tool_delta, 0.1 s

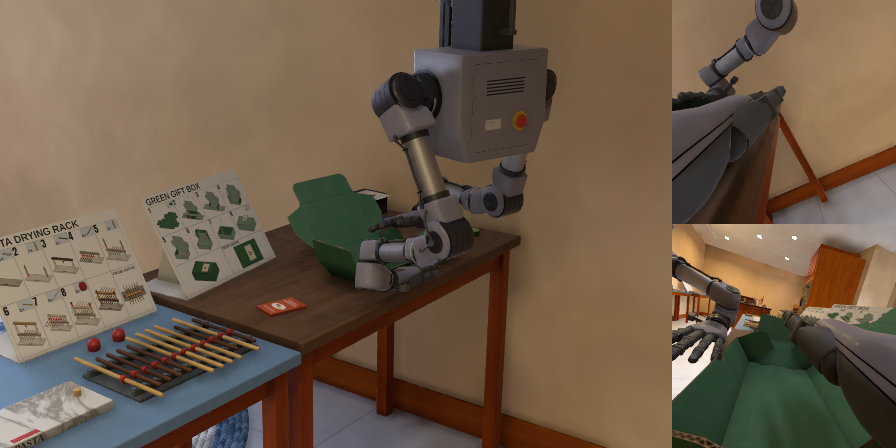R 193 836 2606, -20 75 -63, -78 -51 -36, 30, tips 55 104 74, 30 143 97, 5 154 102, -20 145 98, -44 122 85. L 236 916 2391, 45 84 31, -47 52 -71, 29, tips 56 -104 74, 30 -143 97, 5 -154 102, -20 -145 97, -44 -121 87. Base. Camera 1707, 0 28 96, 100 0 0

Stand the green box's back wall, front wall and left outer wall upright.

R484473460495499501499t500500500i500500500r500500500l500500499 L500500500500500500501i500500500m500500500r500500500l500498496 B500500500
